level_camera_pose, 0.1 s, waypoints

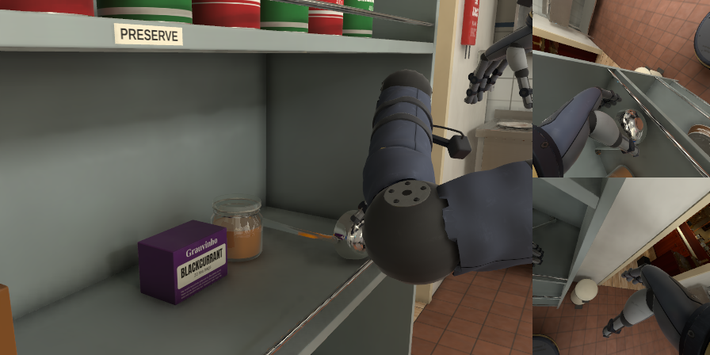R 430 79 930, 0 100 0, -53 0 85, 96, tips 15 -12 123, 21 106 124, 4 106 125, -13 107 122, -28 104 102. L 179 264 795, -47 88 3, -59 -29 -75, 94, tips 15 8 124, 21 -101 125, 4 -101 125, -12 -102 122, -28 -101 104. Camera 339, 0 24 97, 100 0 0
R607520483500600500447500585096t500500500i500500500m500500500r500500500l500500500 L545566449453588503441471425094t500500500i500500500m500500500r500500500l500500500

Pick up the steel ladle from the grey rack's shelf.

L543569449454589494437463432094
